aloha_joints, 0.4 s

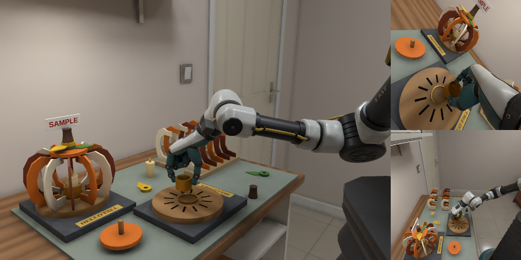R joints -4 46 113 31 -69 25, 437 -415 93, 0 -1 -100, 99 -13 0, 24, tips 15 20 124, 15 73 125, 6 45 63, -10 42 56, -22 42 51. Torso joints 449. Base. Camera 279 320 422, 17 -95 -25, -98 -17 1
[-0.067, 0.797, 1.975, 0.538, -1.196, 0.442, 0.25, 0.015, 0.020, 0.124, 0.015, 0.073, 0.125, 0.006, 0.045, 0.063, -0.010, 0.042, 0.056, -0.022, 0.042, 0.051, 0.449, 0.000, 0.000, 0.000]

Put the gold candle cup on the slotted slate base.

[-0.136, 0.777, 2.043, 0.490, -1.199, 0.485, 0.09, 0.016, 0.032, 0.122, 0.016, 0.062, 0.123, 0.006, 0.045, 0.063, -0.010, 0.042, 0.056, -0.022, 0.042, 0.051, 0.449, 0.000, 0.000, 0.000]
